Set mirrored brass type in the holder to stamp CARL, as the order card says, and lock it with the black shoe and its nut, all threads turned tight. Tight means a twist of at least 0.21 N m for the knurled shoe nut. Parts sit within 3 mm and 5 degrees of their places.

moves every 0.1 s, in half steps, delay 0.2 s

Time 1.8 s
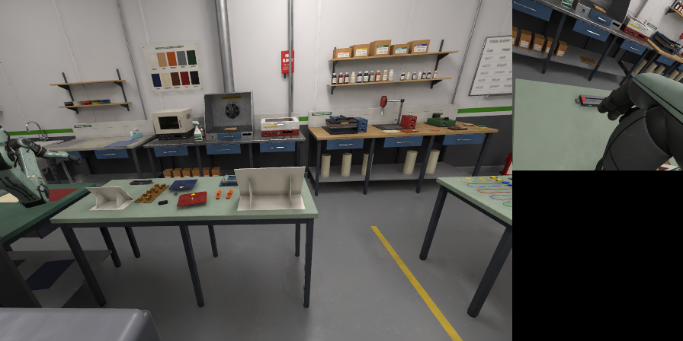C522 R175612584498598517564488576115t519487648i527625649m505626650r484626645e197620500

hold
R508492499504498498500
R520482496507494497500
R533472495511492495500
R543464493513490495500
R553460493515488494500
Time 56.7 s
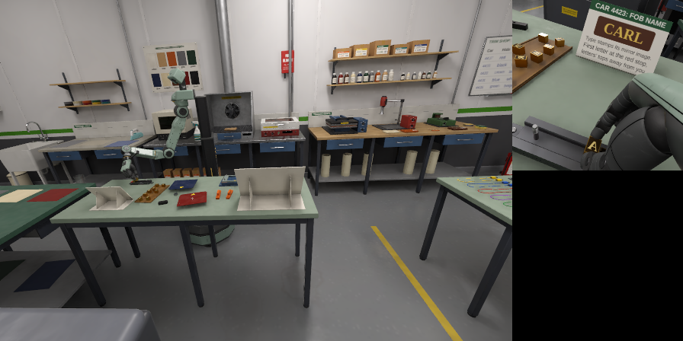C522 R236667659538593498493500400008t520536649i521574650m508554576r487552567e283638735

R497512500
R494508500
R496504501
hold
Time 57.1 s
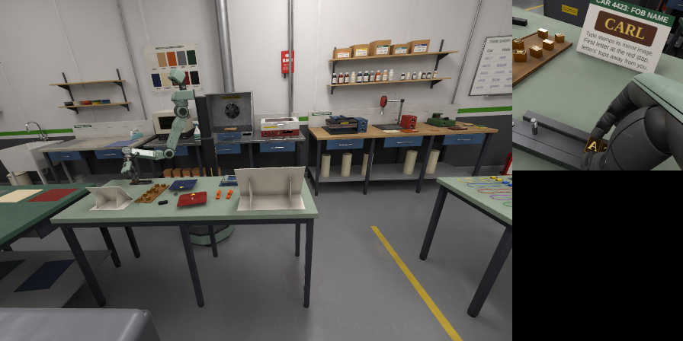C522 R236670659538593498493500400008t520536649i521574650m508554576r487552567e283638735

hold
R500500500t501507498i501493498
Rt501500500i500499500
Rt500499500i500501500
hold
Rt500499500i500500499
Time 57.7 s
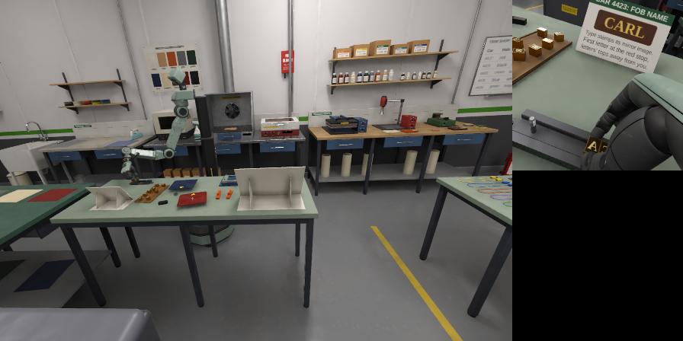C522 R236671659537593498493500400009t520536649i521575650m508554576r487552567e283638735

Rt500499500i500501500
Rt500495500i500504500
Rt500495500
Rt500495500
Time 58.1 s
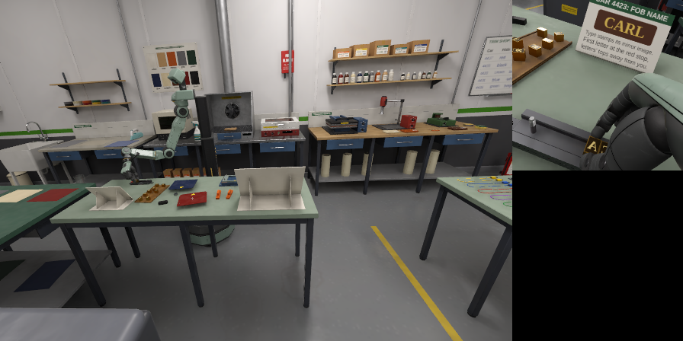C522 R236671659537593498493500400011t521535649i521577650m508554576r487552567e283638735

Rt499499500i499501500m500499505r500498504
R500492500m500498508r500499506
R500478500t499501500i499501500m500498509r500499506
R500470500t500501500m500498505r500499506
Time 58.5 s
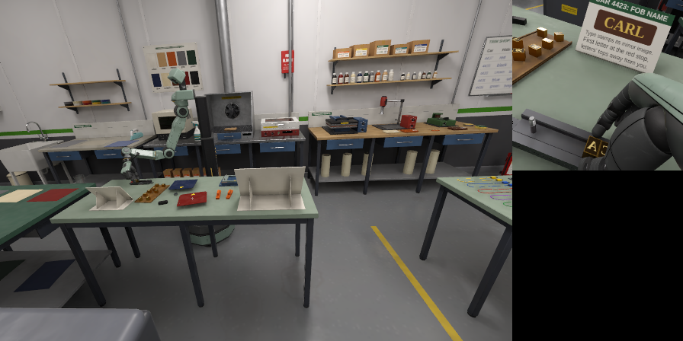C522 R236671659537593498493500400018t520530649i521580650m508553577r487551568e283638735

R500470500m500499504r500499505
R500478500m500500503r500498505
Rr500499503
Rm500501502
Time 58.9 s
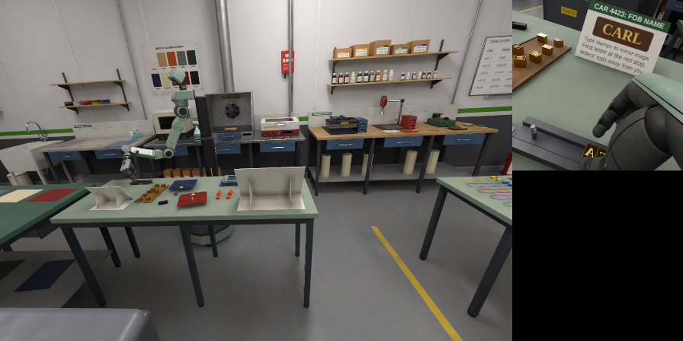C522 R236665659537593497493500400016t520531649i520581650m508550585r487549577e282638735

hold
Rm500501502
R500494500
R500482500m500501501e500482500
R500466500e501464501
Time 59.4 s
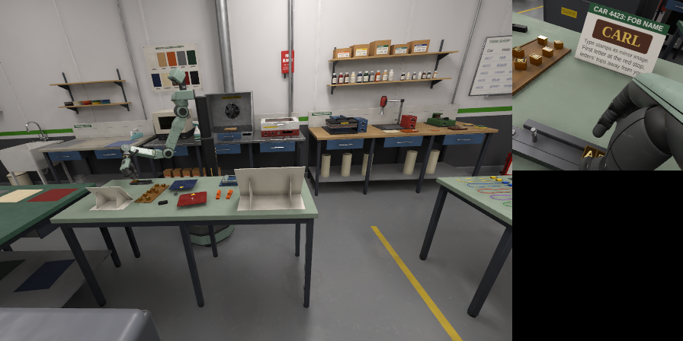C522 R236664659537593498493500400016t520531649i520582650m508551588r487548579e282637734

R500454500e500456500
R501452501e499458499
R500454500e499460499
R500464500e500462500
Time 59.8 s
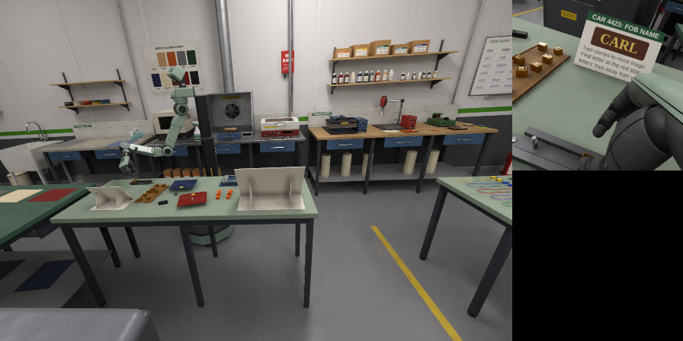C522 R236657659537593498493500400017t520531649i520582650m508552589r487548579e281631734

R500478500e503468503
hold
hold
hold
